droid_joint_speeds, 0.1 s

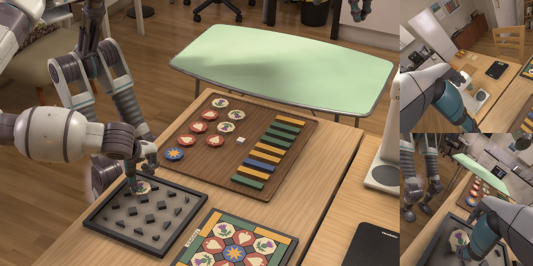R joints 70 61 -64 111 100 -69 -71, 526 -218 51, 0 -1 -100, -33 94 0, 43, tips 21 15 153, 21 101 155, 9 54 93. L joints 93 49 -31 106 58 -106 33, 740 325 499, 0 0 -100, -100 0 0, 119, tips 22 14 152, 30 -130 154, 6 -130 154. Torso joints 464. Camera 1594 -889 1135, -62 52 -59, 65 76 -1

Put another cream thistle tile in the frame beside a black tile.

[0.01, -0.18, -0.09, 0.31, -0.44, 0.34, 0.92, 0.64, 0.000, 0.000, 0.000, 0.000, 0.000, 0.000, 0.000, 0.000, 0.000, -0.01, 0.00, 0.00, 0.01, 0.00, 0.00, 0.01, 0.00, 0.000, 0.000, 0.000, 0.000, 0.000, 0.000, 0.000, 0.000, 0.000, 0.004]
